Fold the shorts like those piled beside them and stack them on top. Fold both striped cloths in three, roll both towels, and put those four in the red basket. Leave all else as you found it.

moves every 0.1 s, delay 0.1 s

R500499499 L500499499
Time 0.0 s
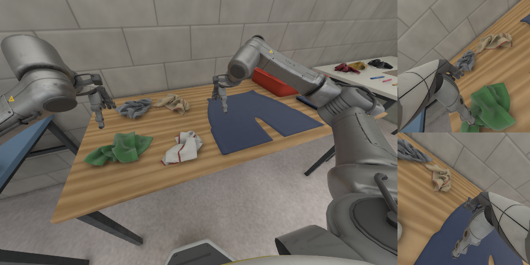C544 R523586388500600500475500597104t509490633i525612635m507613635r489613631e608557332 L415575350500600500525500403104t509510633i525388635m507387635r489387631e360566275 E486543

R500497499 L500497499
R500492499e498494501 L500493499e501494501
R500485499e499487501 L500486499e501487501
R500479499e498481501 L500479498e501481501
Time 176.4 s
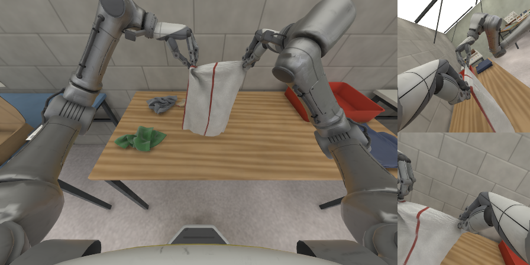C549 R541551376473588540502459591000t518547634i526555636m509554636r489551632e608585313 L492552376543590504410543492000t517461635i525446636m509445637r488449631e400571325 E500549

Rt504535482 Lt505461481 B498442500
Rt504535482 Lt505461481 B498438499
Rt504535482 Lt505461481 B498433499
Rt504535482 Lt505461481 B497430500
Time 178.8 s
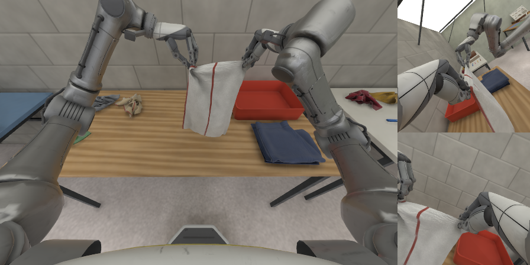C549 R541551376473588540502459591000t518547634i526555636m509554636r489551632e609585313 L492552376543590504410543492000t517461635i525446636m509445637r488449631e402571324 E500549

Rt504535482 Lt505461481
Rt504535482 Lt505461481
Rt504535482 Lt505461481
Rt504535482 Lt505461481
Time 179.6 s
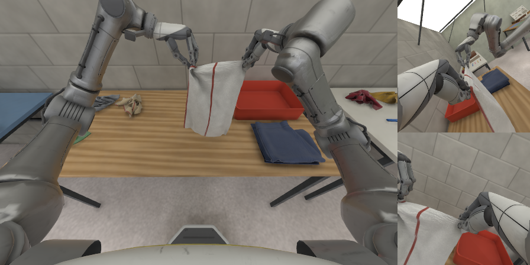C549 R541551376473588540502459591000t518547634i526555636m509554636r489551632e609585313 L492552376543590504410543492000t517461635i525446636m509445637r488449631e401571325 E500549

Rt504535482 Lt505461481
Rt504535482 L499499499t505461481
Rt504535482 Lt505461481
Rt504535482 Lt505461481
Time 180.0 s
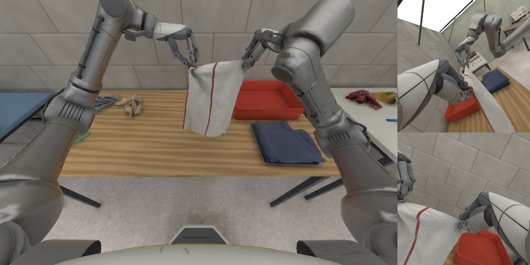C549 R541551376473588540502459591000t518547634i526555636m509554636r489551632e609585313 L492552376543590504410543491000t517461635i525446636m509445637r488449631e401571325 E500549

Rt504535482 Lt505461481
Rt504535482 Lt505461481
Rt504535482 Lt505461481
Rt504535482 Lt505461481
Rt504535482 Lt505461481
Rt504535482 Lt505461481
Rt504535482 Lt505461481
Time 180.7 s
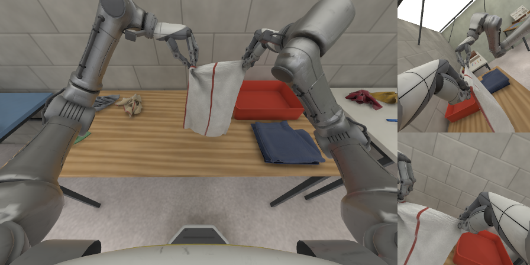C549 R541551376473588540502459591000t518547634i526555636m509554636r489551632e609585313 L492552376543590504410543491000t517461635i525446636m509445637r488449631e401571325 E500549

Rt504535482 Lt505461481
Rt504535482 Lt505461481
R498500502t504535482 L496499502502500501500t505461481
R492500512500500499500t504535482 L491499512505499502500t505461481
R486500522500500498500t504535482 L485500520508498503500t505461481
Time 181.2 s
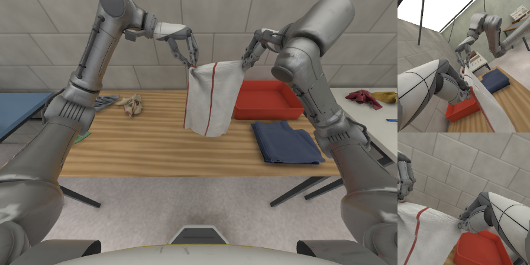C549 R541551377473588540502459591000t518547634i526555636m509554636r489551632e609585314 L492552377543590505410543492000t517461635i525446636m509445637r488449631e401571325 E500549

R483501526500500498500t504535482 L482500524509497504500t505461481
R482501526500500498500t504535482 L482501525509497505500t505461481
R483501526501500498500t504535482 L483500524510497505500t505461481
R484500526501499498500t504535482 L483500524510497504500t505461481
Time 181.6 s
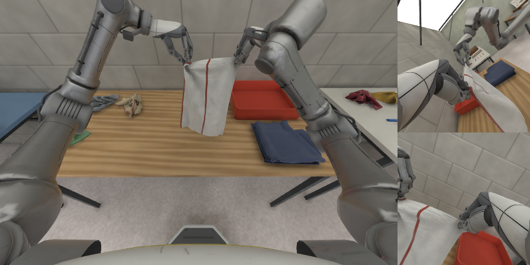C549 R535552386476589540501459591000t518547634i526555636m509554636r489551632e603582318 L486552387538591517408539493000t517461635i525446636m509445637r488449631e401568325 E500549

R484501525501499498500t504535482 L483500524510497504500t505461481
R484501526501500498500t504535482 L483500524510497505500t505461481
R483501526501500498500t504535482 L483500524510497505500t505461481
R486501525t504535482 L485500524509497504500t505461481
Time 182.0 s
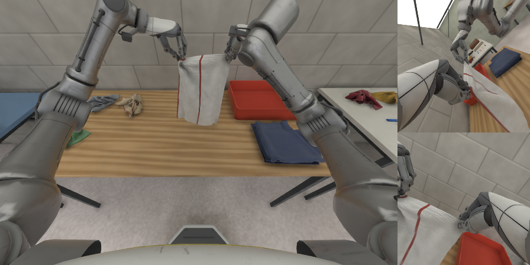C549 R528553398479589540499458591000t518547634i526555636m509554636r489551632e596579323 L479553398532590530406535495000t517461635i525446636m509445637r488449631e400566325 E500549

R493502523t504535482 L491502522508498503500t505461481
R499503522501500500500t504535482 L497503521507499502500t505461481
R501503521t504535482 L500504520507500502500t505461481
R501503521t504535482 L499503520507500502500t505461481
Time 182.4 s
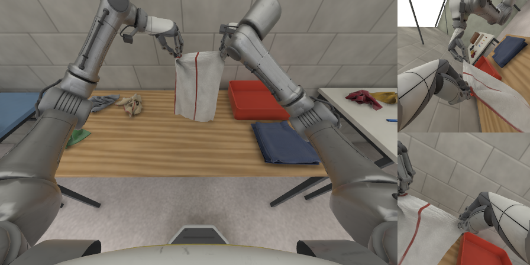C549 R524554408481589541499458591000t518547634i526555636m509554636r489551632e590577326 L476554408528587541405532496000t517461635i525446636m509445637r488449631e402565326 E500549

R501504521t504535482 L499503520507500502500t505461481
R501504521t504535482 L499503520506500501500t505461481
R501504521t504535482 L499504520506499501500t505461481
R501503521t504535482 L499504520507499502500t505461481
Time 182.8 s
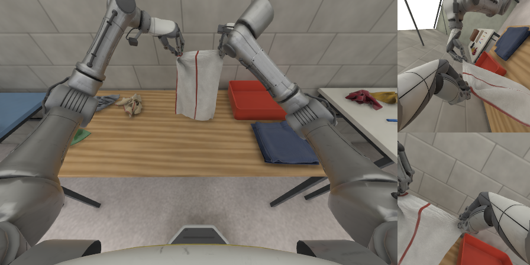C549 R524555417481589541499458591000t518547634i526555636m509554636r489551632e587576327 L476555417527584548405531499000t517461635i525446636m509445637r488449631e406564328 E500549

R501504520t504535482e493494504 L499504520507500502500t505461481
R501504520t504535482 L499503520507500501500t505461481
R502503521t504535482 L499504520506500501500t505461481
R501505519t504535482 L499506518505500502500t505461481
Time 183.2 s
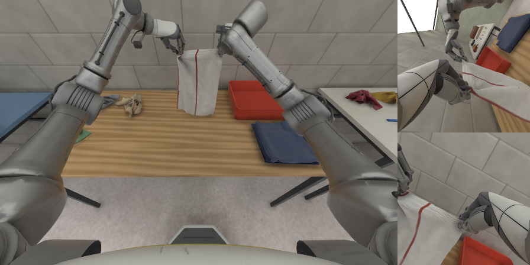C549 R524557426481589541499458591000t518547634i526555636m509554636r489551632e584573328 L476557426525579555404529501000t517461635i525446636m509445637r488449631e410563329 E500549

R501510513t504535482 L498510512t505461481
R501514507t504535482 L499513507502499501500t505461481
R502516504500500500500t504535482 L499515504t505461481
R501516504t504535482 L499515504t505461481
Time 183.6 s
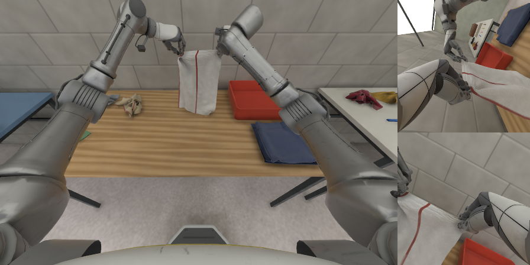C549 R524561432481589541499458591000t518547634i526555636m509554636r489551632e582573329 L476561432524577559404528503000t517461635i525446636m509445637r488449631e414563330 E500549

R501517505t504535482 L498516504t505461481
R501516502t504535482 L498516502500500500500t505461481
R501515494t504535482 L499515495499500500500t505461481
R501514487t504535482 L499513488499500500500t505461481
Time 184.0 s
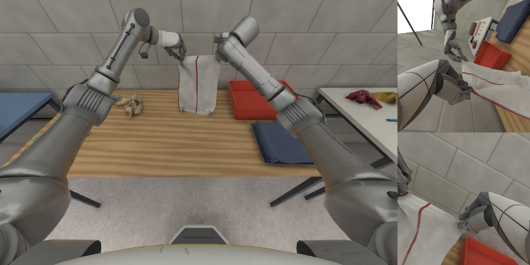C549 R524567434481589541499458591000t518547634i526555636m509554636r489551632e581576328 L476568434524577559404528503000t517461635i525446636m509445637r488449631e415566330 E500549

R502514484t504535482 L498512484498500500500t505461481
R501513484t504535482 L498513484t505461481
R501514485t504535482 L498513485498500500500t505461481
R501514486t504535482 L499513485498500500500t505461481
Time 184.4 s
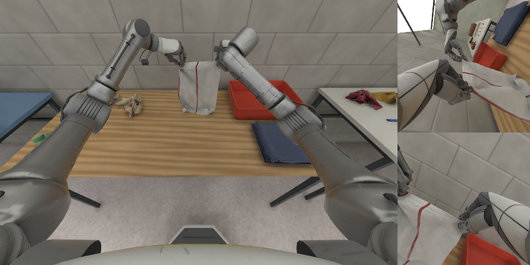C549 R524573429481589541499458591000t518547634i526555636m509554636r489551632e584583326 L476573429524578557404529502000t517461635i525446636m509445637r488449631e411573328 E500549

R502513486t504535482 L499513485498500500500t505461481
R502515483t504535482e509512492 L499514484498500500500t505461481
R501516480t504535482 L498516481497500499500t505461481
R501519478t504535482 L498518478496500499500t505461481
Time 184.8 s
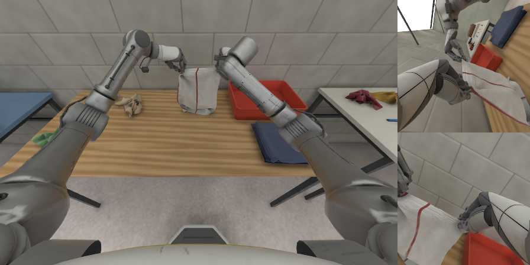C549 R524579424481589541499458591000t518547634i526555636m509554636r489551632e587588323 L476579423525579556404529501000t517461635i525446636m509445637r488449631e407579324 E500549

R501520477t504535482 L498518478496500500500t505461481
R501520476t504535482 L499519478496500500500t505461481e489513490
R501520476t504535482 L499519477496500500500t505461481
R501520476t504535482 L499519477496500500500t505461481
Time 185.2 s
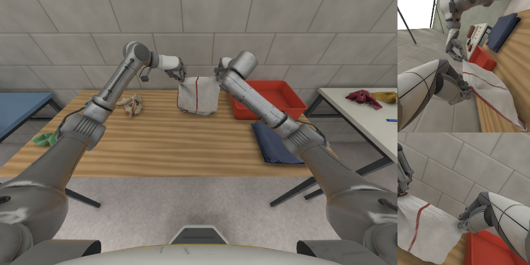C549 R524586415481589541499458591000t518547634i526555636m509554636r489551632e591596318 L476587415525582552405530500000t517461635i525446636m509445637r488449631e402586320 E500549

R501519477t504535482 L498518477497500500500t505461481
R501519477t504535482 L499519477497501499500t505461481
R502519477t504535482 L499520477496501499500t505461481
R502520476t504535482 L499519478496500500500t505461481
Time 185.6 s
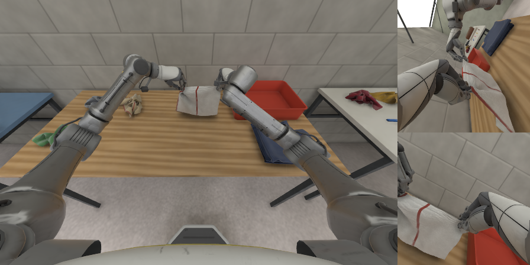C549 R524594406481589541499458591000t518547634i526555636m509554636r489551632e593604312 L476595406526584548405531498000t517461635i525446636m509445637r488449631e398592314 E500549

R501520476t504535482 L499519477497500500500t505461481
R501520476t504535482 L498518477498500500500t505461481
R501520476t504535482e507514483 L498519477497500500500t505461481
R501519477t504535482e508514483 L499519477t505461481
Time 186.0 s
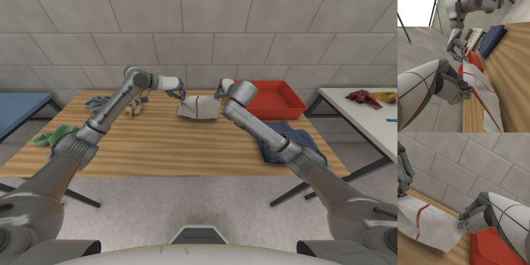C549 R524603397481589541499458591000t518547634i526555636m509554636r489551632e595611305 L476603397527585545405531497000t517461635i525446636m509445637r488449631e394599309 E500549

R501519477t504535482e506515483 L499519477498500500500t505461481
R501520476t504535482e505516481 L499519477498500500500t505461481
R501519476t504535482e505515480 L499519477497500500500t505461481
R501519476t504535482e505515480 L499519477497500500500t505461481
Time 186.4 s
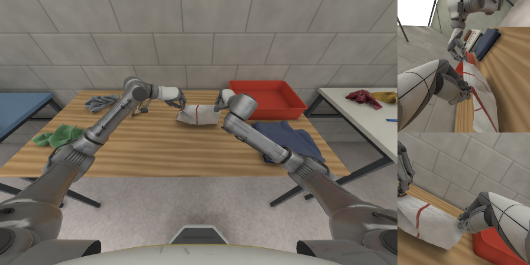C549 R524610388481589541499458591000t518547634i526555636m509554636r489551632e598617298 L476610388527586542405532496000t517461635i525446636m509445637r488449631e391605302 E500549

R501520476t504535482e505515480 L499519477t505461481
R501520476t504535482 L499519477498500500500t505461481
R502520477t504535482 L499519477498500500500t505461481
R501519477t504535482 L498519477497500500500t505461481
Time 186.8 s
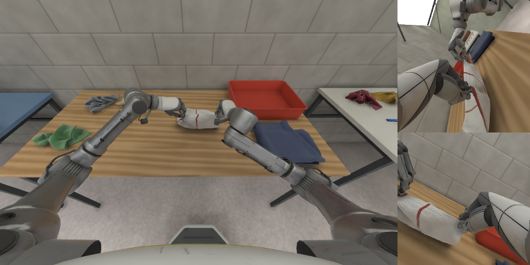C549 R524618379481589541499458591000t518547634i526555636m509554636r489551632e600623290 L476618379528587540405532495000t517461635i525446636m509445637r488449631e388611295 E500549

R501518477t504535482 L498518478t505461481
R501516477t504535482 L499516479498500500500t505461481
R501516478t504535482 L499516479498500500500t505461481
R501517478t504535482e504508480 L499516479497501500500t505461481
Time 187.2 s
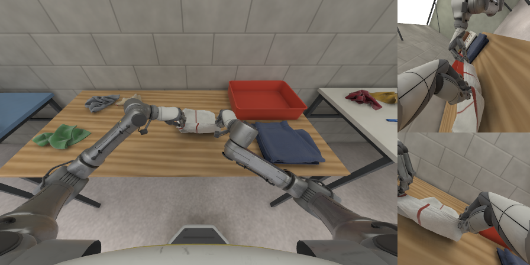C549 R524625371481589541499458591000t518547634i526555636m509554636r489551632e601628281 L476626370528588537406533494000t517461635i525446636m509445637r488449631e386615288 E500549

R501517478t504535482e505508480 L499516479t505461481
R501516479t504535482e504508479 L499516479498500500500t505461481
R501516479t504535482e503509478 L499516479498500500500t505461481
R501516478t504535482e503508477 L499516479497500500500t505461481
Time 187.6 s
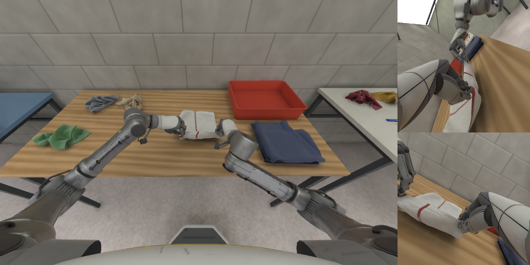C549 R524632362481589541499458591000t518547634i526555636m509554636r489551632e602632273 L476632362529589534406533494000t517461635i525446636m509445637r488449631e384619281 E500549

R501517478t504535482e503508477 L499516480t505461481
R501517478t504535482e503507477 L499516479498500500500t505461481
R501516478t504535482 L499516479498500500500t505461481
R501515479t504535482 L499515481498500501500t505461481
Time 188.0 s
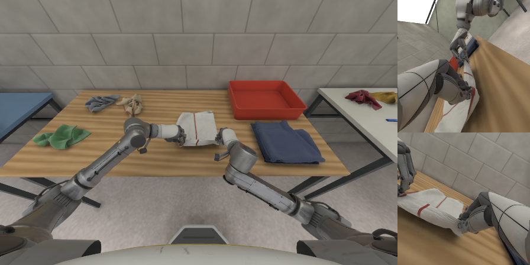C549 R524639354481589541499458591000t518547634i526555636m509554636r489551632e603635264 L476639354530590532406534493000t517461635i525446636m509445637r488449631e383623274 E500549

R501512483t504535482 L499512483t505461481
R501508488t504535482 L499508487t505461481
R501504493t504535482 Lt505461481
Rt504535482 L499501498t505461481
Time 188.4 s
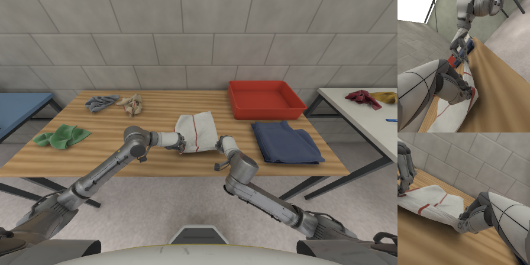C549 R524644348481589541499458591000t518547634i526555636m509554636r489551632e603637256 L476644347529591530406533492000t517461635i525446636m509445637r488449631e382625268 E500549

Rt504535482 Lt505461481
Rt504535482 Lt505461481
Rt504535482 L499499499500500500500t505461481
R501500497t504535482 L499500497t505461481
R501503492t504535482 L499504493t505461481
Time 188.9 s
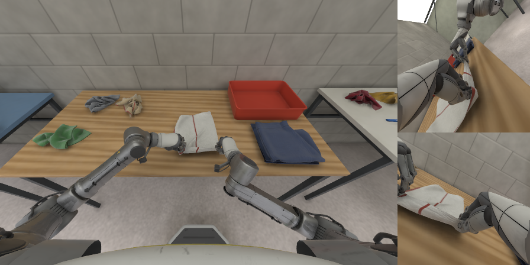C549 R524644347481589541499458591000t518547634i526555636m509554636r489551632e603638256 L476644347529591530406533492000t517461635i525446636m509445637r488449631e382625267 E500549

R501506488t504535482 L499506489t505461481
R501507486t504535482 L499507487t505461481e501505488
R501508486t504535482 L499507487t505461481e501505488
R501508487t504535482 L499507488t505461481e501505489
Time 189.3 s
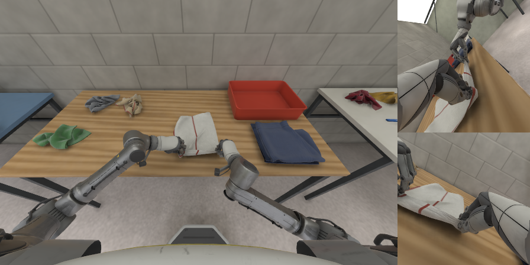C549 R524646344481589541499458591000t518547634i526555636m509554636r489551632e604638252 L476647343530591530406533492000t517461635i525446636m509445637r488449631e382627264 E500549

R501507489t504535482 L499507489t505461481
R501503493t504535482 Lt505461481
Rt504535482 Lt505461481
Rt504535482 Lt505461481
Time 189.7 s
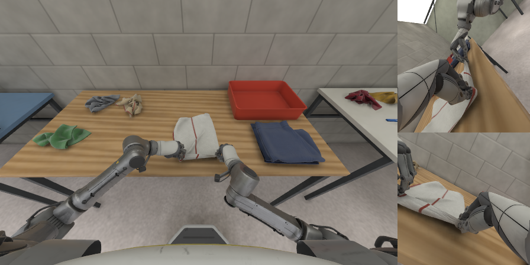C549 R524649340481589541499458591000t518547634i526555636m509554636r489551632e604639247 L476649339530591530406533492000t517461635i525446636m509445637r488449631e382628260 E500549

R501500499t504535482 Lt505461481
Rt504535482 Lt505461481
Rt504535482 Lt505461481 B497500500
Rt504535482 Lt505461481 B487500500
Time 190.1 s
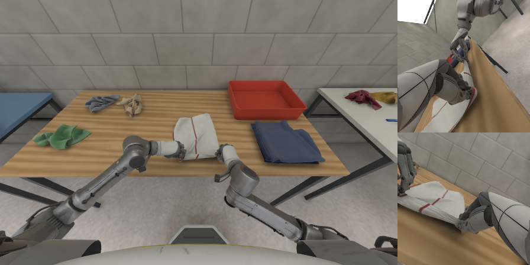C549 R524649340481589541499458591000t518547634i526555636m509554636r489551632e604639247 L476649339530591530406533492000t517461635i525446636m509445637r488449631e382628260 E500549

Rt504535482 Lt505461481 B471500500
Rt504535482 L499498496t505461481 B456500500
Rt504535482 Lt505461481 B449500500
Rt504535482 Lt505461481 B451500500
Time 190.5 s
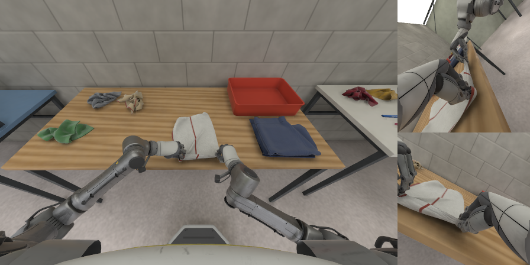C549 R524649339481589541499458591000t518547634i526555636m509554636r489551632e604639248 L476649338530591530406533492000t517461635i525446636m509445637r488449631e382628261 E500549

Rt504535482 Lt505461481 B462500500
Rt504535482 Lt505461481 B479500501
Rt504535482 Lt505461481
Rt504535482 Lt505461481
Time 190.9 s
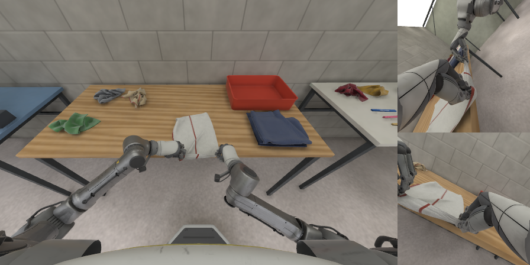C549 R524649341481589541499458591000t518547634i526555636m509554636r489551632e604639249 L476649341530590531406533492000t517461635i525446636m509445637r488449631e382628262 E500549

Rt504535482 Lt505461481
Rt504535482 Lt505461481
Rt504535482 Lt505461481
Rt504535482 Lt505461481
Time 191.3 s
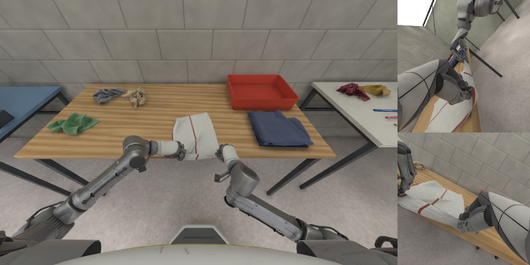C549 R524649340481589541499458591000t518547634i526555636m509554636r489551632e604639247 L476649339530591530406533492000t517461635i525446636m509445637r488449631e382628259 E500549

Rt504535482 Lt505461481
Rt504535482 Lt505461481
Rt504535482 Lt505461481
Rt504535482 Lt505461481
